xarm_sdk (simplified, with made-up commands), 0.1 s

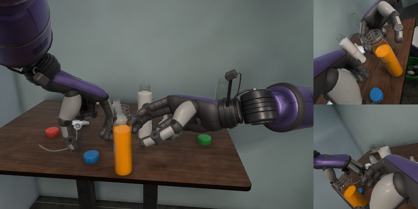R 663 386 125, 32 85 -41, 94 -35 0, 83, tips 26 27 218, 41 136 219, 11 136 220, -17 70 116, -38 68 104. L 803 483 78, 0 0 -100, -5 100 0, 82, tips 27 -28 217, 41 -136 220, 11 -136 219, -17 -70 116, -37 -68 104. Camera 172 771 451, 69 -63 -36, -67 -74 2
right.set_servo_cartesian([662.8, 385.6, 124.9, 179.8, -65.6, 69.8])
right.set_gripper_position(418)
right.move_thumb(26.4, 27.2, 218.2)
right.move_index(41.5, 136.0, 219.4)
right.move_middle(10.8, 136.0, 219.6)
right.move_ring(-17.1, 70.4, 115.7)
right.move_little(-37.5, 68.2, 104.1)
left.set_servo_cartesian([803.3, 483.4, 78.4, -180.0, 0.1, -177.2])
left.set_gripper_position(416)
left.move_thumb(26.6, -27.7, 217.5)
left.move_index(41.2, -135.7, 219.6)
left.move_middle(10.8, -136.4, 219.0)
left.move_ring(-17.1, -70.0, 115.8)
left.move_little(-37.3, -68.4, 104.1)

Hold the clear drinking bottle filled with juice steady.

right.set_servo_cartesian([672.8, 410.4, 118.7, 180.0, -65.1, 69.6])
right.set_gripper_position(371)
right.move_thumb(26.4, 32.2, 218.2)
right.move_index(41.5, 131.1, 219.4)
right.move_middle(10.8, 130.0, 219.5)
right.move_ring(-17.1, 70.4, 115.9)
right.move_little(-37.0, 68.3, 103.3)
left.set_servo_cartesian([802.1, 485.1, 49.0, -180.0, 0.1, -177.1])
left.set_gripper_position(375)
left.move_thumb(26.6, -31.7, 217.5)
left.move_index(41.2, -130.7, 219.6)
left.move_middle(10.8, -131.4, 219.0)
left.move_ring(-17.9, -70.8, 115.2)
left.move_little(-36.9, -68.4, 104.2)
